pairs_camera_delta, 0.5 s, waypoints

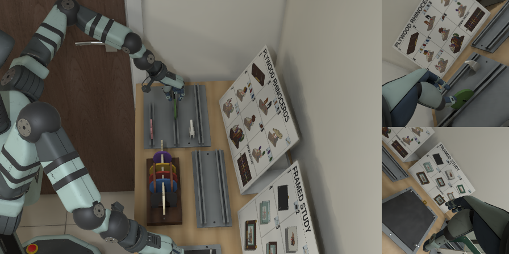R -77 321 1387, -1 65 76, 100 -4 5, 81, tips 13 -10 103, 18 89 104, 3 90 105, -11 90 102. L -55 -100 1957, 0 65 76, -100 5 -5, 10, tips 12 -23 105, 13 -55 106, 5 -37 62, -8 -34 55. Base. Camera 1522, 1 -65 -76

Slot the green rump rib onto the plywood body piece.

R: position x=+0 y=+0 z=+0 rotation rx=+0.1 ry=+0.0 rz=+0.0 | L: position x=+0 y=+24 z=+25 grip=+1 thumb thumb_x=+0 thumb_y=+0 thumb_z=+0 index index_x=+1 index_y=+0 index_z=+0 middle middle_x=+0 middle_y=+0 middle_z=+0 ring ring_x=+0 ring_y=+0 ring_z=-1 | base forward=+0 left=+0 turn_left=+0.0
